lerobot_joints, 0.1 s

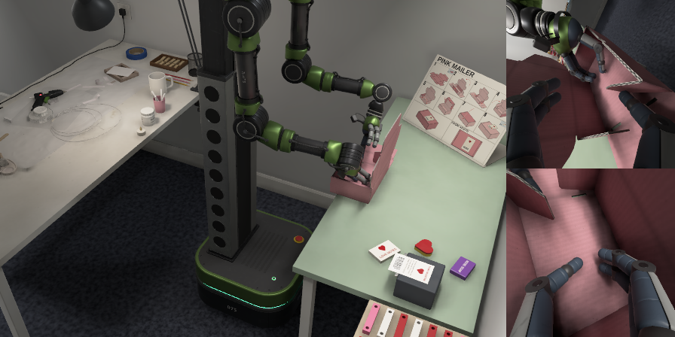R joints -10 -4 90 40 -100 13, 431 -26 823, 33 51 -79, 93 -31 20, 22, tips 0 -20 145, 12 19 147, -12 19 146. L joints 8 -8 96 30 -98 -74, 413 84 882, 18 -91 -37, -37 29 -88, 85, tips 0 51 145, 12 -51 147, -12 -51 146. Torso joints 714. Base. Camera 803 -1580 2052, -37 71 -60, 89 46 0
{"right_j1.pos": -9.9, "right_j2.pos": -4.3, "right_j3.pos": 89.7, "right_j4.pos": 40.5, "right_j5.pos": -100.2, "right_j6.pos": 13.5, "right_grip.pos": 18, "right_thumb_x.pos": 0.0, "right_thumb_y.pos": -20.0, "right_thumb_z.pos": 145.4, "right_index_x.pos": 11.5, "right_index_y.pos": 19.3, "right_index_z.pos": 146.6, "right_middle_x.pos": -11.5, "right_middle_y.pos": 19.1, "right_middle_z.pos": 146.4, "left_j1.pos": 8.2, "left_j2.pos": -8.5, "left_j3.pos": 96.1, "left_j4.pos": 29.8, "left_j5.pos": -97.9, "left_j6.pos": -74.4, "left_grip.pos": 67, "left_thumb_x.pos": 0.0, "left_thumb_y.pos": 51.1, "left_thumb_z.pos": 145.4, "left_index_x.pos": 11.5, "left_index_y.pos": -51.0, "left_index_z.pos": 147.0, "left_middle_x.pos": -11.5, "left_middle_y.pos": -51.0, "left_middle_z.pos": 146.4, "t1.pos": 713.7, "forward.pos": 0.0, "left.pos": 0.0, "turn_left.pos": 0.0}

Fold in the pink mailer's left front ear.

{"right_j1.pos": -10.2, "right_j2.pos": -4.3, "right_j3.pos": 88.6, "right_j4.pos": 39.8, "right_j5.pos": -98.8, "right_j6.pos": 13.1, "right_grip.pos": 25, "right_thumb_x.pos": 0.0, "right_thumb_y.pos": -29.6, "right_thumb_z.pos": 148.4, "right_index_x.pos": 11.5, "right_index_y.pos": 19.5, "right_index_z.pos": 147.0, "right_middle_x.pos": -11.5, "right_middle_y.pos": 18.9, "right_middle_z.pos": 147.3, "left_j1.pos": 18.5, "left_j2.pos": -10.2, "left_j3.pos": 96.8, "left_j4.pos": 30.1, "left_j5.pos": -98.5, "left_j6.pos": -78.0, "left_grip.pos": 68, "left_thumb_x.pos": 0.0, "left_thumb_y.pos": 51.3, "left_thumb_z.pos": 145.5, "left_index_x.pos": 11.5, "left_index_y.pos": -51.3, "left_index_z.pos": 147.0, "left_middle_x.pos": -11.5, "left_middle_y.pos": -51.0, "left_middle_z.pos": 147.1, "t1.pos": 712.9, "forward.pos": 0.1, "left.pos": -0.1, "turn_left.pos": 0.0}
